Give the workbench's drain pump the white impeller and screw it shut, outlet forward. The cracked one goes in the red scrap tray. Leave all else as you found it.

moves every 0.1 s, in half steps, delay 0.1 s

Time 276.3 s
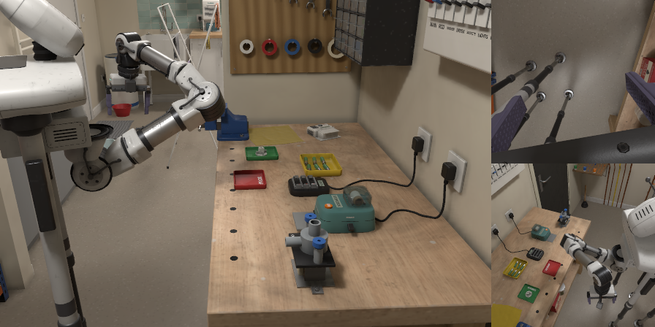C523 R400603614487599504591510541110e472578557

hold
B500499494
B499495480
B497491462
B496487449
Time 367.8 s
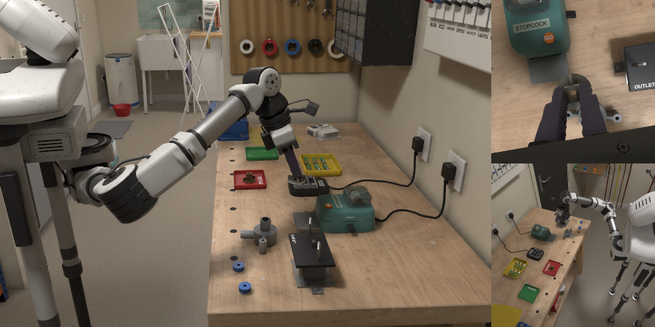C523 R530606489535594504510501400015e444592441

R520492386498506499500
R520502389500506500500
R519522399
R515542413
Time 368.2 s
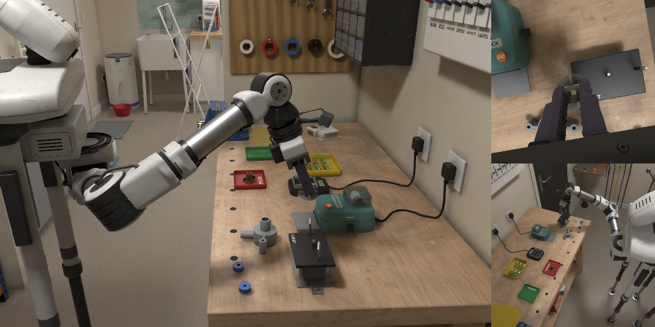C523 R533605465535594503505501400015e439594437

R509560442498502499500
R504566470
R502554489
R501536498
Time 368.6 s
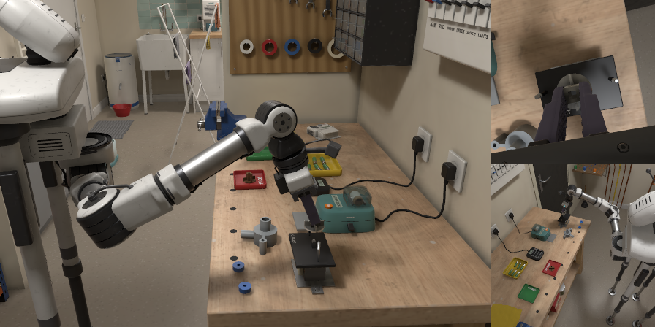C523 R535617454535594502504500400015e436601434

R500516500
hold
R500500500
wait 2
R501506503
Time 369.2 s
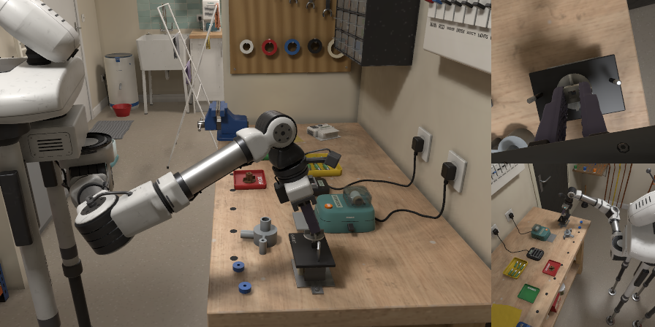C523 R535621454535594502504500400015e435603433

R501512503
R502514501
R503512499
R500510500
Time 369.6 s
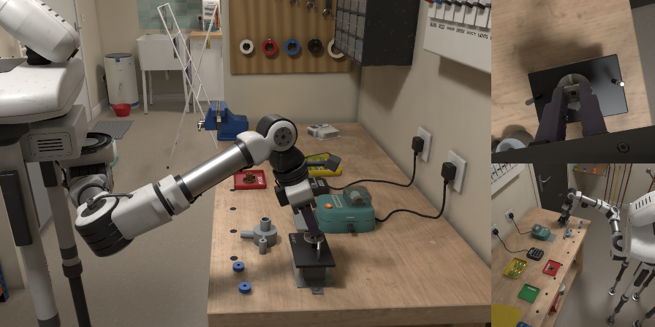C523 R535623455535594502504500400015e435604433

R500512500
R500514500
R500516500
R498522499
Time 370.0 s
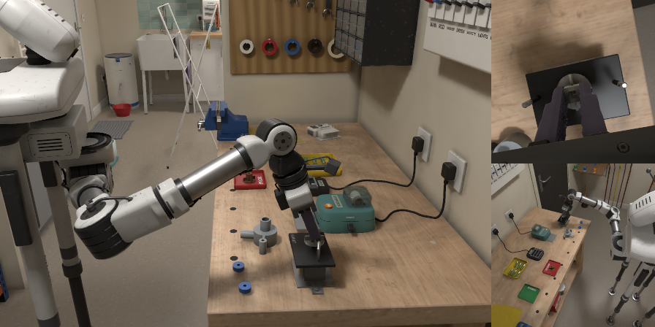C523 R535625455536593502504500400015e434606432

R500526500500500504500
R500520500
hold
R500510500
